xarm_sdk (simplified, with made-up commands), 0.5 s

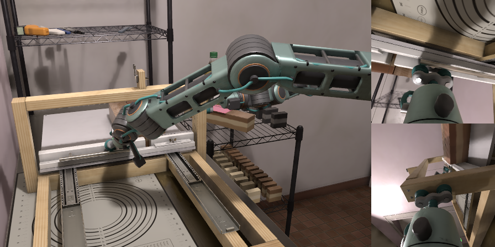R 607 175 202, 61 79 -1, 4 -4 -100, 0. L 769 403 107, 63 -43 -65, 59 81 3, 40. Camera 118 1100 537, 48 -80 -36, -86 -52 0
right.set_servo_cartesian([607.0, 175.0, 202.1, -90.7, -3.3, -37.3])
right.set_gripper_position(0)
left.set_servo_cartesian([768.7, 402.6, 107.4, 177.3, 49.5, 142.1])
left.set_gripper_position(850)

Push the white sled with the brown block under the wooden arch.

right.set_servo_cartesian([600.6, 178.6, 202.0, -90.7, -2.0, -38.0])
left.set_servo_cartesian([758.7, 409.4, 93.0, 177.4, 49.4, 141.6])
